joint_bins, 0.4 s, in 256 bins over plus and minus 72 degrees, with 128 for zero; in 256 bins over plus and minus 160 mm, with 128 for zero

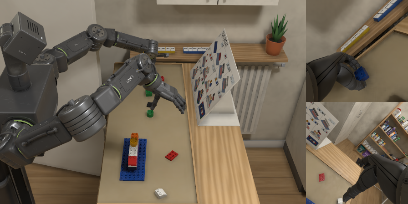R joints 131 19 -110 95 92 -71 75, 537 -9 331, 0 0 -100, 100 0 0, 81, tips 13 -10 103, 18 89 104, 3 90 105, -11 90 102, -24 88 86. L joints 91 64 -122 53 70 -64 97, 490 672 31, 0 0 -100, 7 -100 0, 40, tips 12 -12 105, 20 -64 105, 5 -65 105, -8 -34 55, -18 -33 50. Torso joints 725. Base. Camera 474 -1002 1172, 1 77 -64, 100 0 1

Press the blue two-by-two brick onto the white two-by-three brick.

128 128 128 128 128 128 128 255 128 128 128 128 128 128 128 128 128 128 128 128 128 128 128 128 128 128 128 128 128 128 47 128 123 128 128 135 128 128 133 128 128 128 128 128 128 128 128 128 128 128
